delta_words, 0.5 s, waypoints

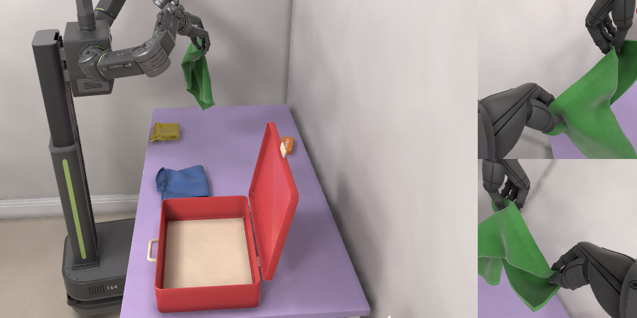R -140 608 1868, 18 98 11, 86 -21 47, 0, tips 12 35 105, 19 44 106, 2 42 107, -11 38 102, -23 40 92. L -172 610 2032, 21 98 -2, -97 21 8, 0, tips 10 -38 102, 18 -49 106, 2 -46 105, -10 -40 103, -23 -41 92. Base. Camera 1097, 0 51 86, 100 0 0

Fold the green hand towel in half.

R right 35 up 6 away 10 tipaway 4 tipright 8 open 1t505533481i497481491m503487493r500500500l500500500 L right 36 up 7 away 4 tipnear 1 tipright 9t506476486i498522490m501508496r500500500l500499500 B500500500
